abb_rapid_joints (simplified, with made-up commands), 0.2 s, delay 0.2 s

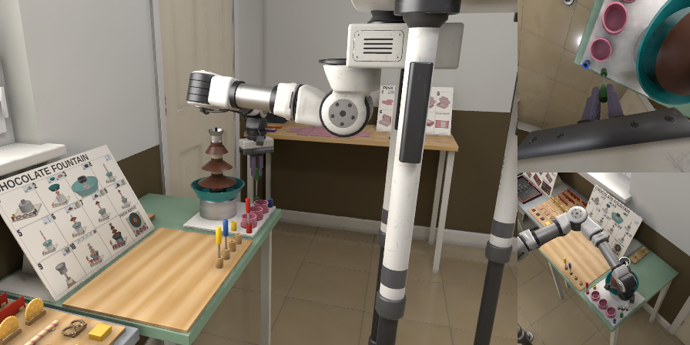R joints 4 96 105 98 86 74 132, 563 -408 133, 0 0 -100, 79 61 -1, 13. Torso joints 674. Base. Camera 176 947 562, 26 -92 -29, -96 -27 0
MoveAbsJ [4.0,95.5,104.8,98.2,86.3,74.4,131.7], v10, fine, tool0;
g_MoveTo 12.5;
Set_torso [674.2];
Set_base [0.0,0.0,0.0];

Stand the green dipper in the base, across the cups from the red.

MoveAbsJ [3.6,93.5,106.3,97.4,87.8,72.3,132.5], v80, fine, tool0;
g_MoveTo 0.0;
